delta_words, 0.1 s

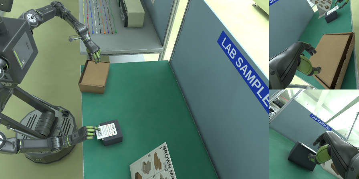R -119 1035 526, 84 46 29, 43 -89 16, 20, tips 15 22 124, 15 71 125, 6 43 74, -10 40 66, -21 39 60. L -196 975 1059, 15 98 -14, -71 20 68, 52, tips 15 -13 124, 24 -80 125, 6 -80 125, -10 -41 66, -21 -39 59. Base. Camera 1117, 7 77 64, 100 -10 0

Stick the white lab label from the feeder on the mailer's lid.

R right 2 away 1 tipaway 0 close 1t500501500i500500500m500500500r500500500l500500500 L right 0 tipaway 0 open 1t500500500i500500500m500500500r500500500l500500500 B500500500
